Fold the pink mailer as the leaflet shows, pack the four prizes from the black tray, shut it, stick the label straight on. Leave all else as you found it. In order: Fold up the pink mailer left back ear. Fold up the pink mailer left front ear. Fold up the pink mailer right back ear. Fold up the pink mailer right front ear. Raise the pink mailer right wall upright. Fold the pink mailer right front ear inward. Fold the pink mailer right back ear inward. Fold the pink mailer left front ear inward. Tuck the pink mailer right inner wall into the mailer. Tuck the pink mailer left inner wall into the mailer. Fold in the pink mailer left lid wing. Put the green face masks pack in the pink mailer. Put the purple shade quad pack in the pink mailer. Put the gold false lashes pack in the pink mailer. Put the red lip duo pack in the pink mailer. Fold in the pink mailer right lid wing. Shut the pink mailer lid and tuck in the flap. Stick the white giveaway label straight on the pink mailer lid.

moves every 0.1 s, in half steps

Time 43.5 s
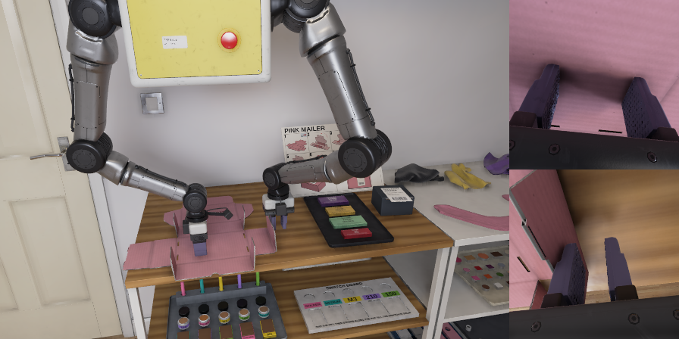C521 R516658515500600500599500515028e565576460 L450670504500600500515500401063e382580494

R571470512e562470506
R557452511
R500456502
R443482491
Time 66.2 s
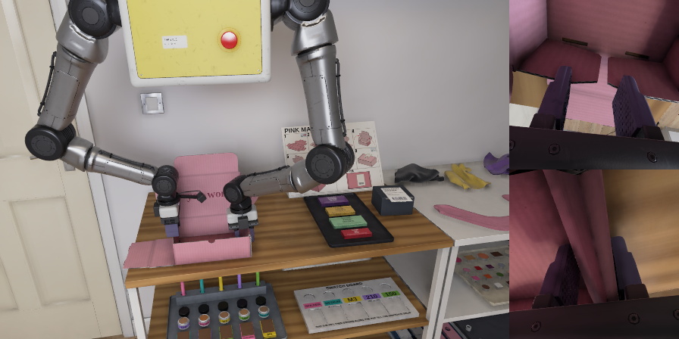C521 R486666508508600501599492512034e544583467 L430653505499600509512509401043e359569492

R510500503500500498500
R512502501
R506502501500500504500
R500502500499500510500
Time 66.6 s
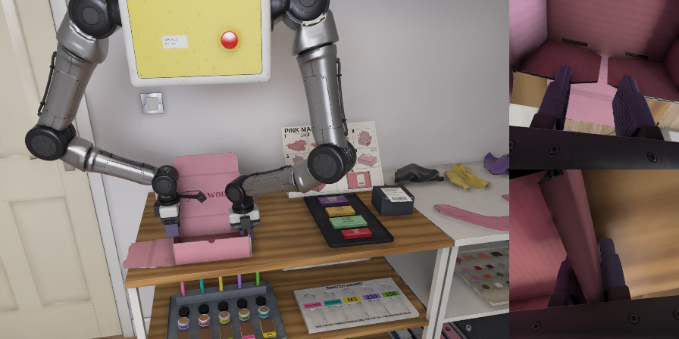C521 R488666508506600501599494512014e546583467 L430653505499600509512509401043e359569492

R500502500499500508500
R500502500
hold
hold
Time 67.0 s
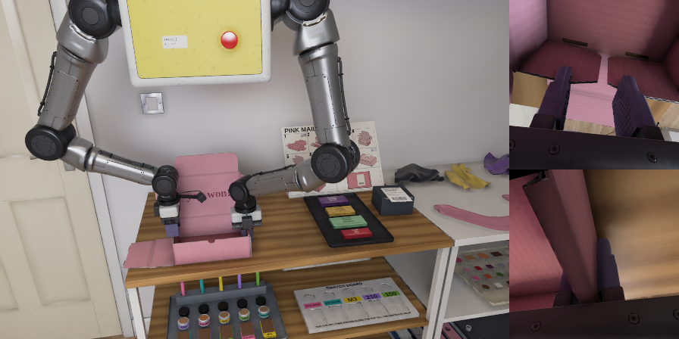C521 R488666508501600500599499512009e548582467 L430653505499600509512509401043e359569492

R498508500500500498497
R498516500500500500500
R498528500500500502500
R498540500
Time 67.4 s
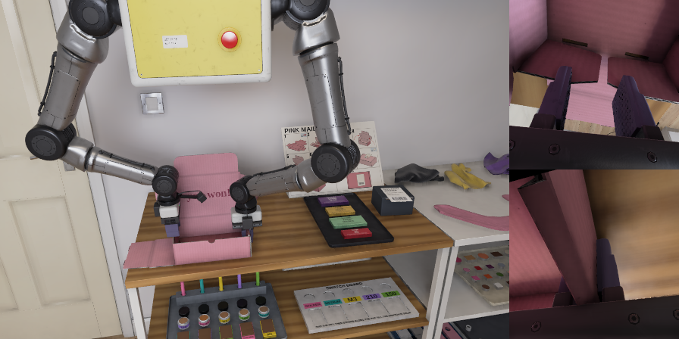C521 R489666508500600500599500512009e548582467 L430653505499600509512509401043e359568492

R498538500
R498534498500500500507
hold
R496500500 L496500500
